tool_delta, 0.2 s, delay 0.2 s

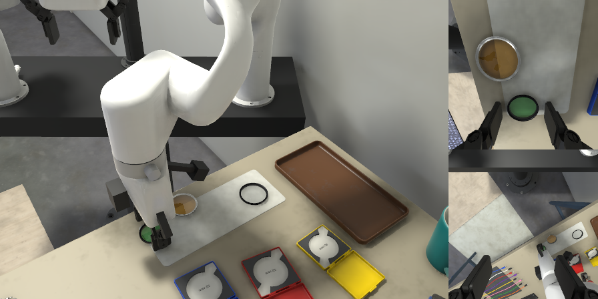R -226 340 657, 0 100 0, 100 0 0, 89. L -122 599 478, 0 100 0, 51 0 -86, 64. Camera 626, 0 67 74, 100 0 0

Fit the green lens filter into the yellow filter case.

R500500500 L500500500500500500482
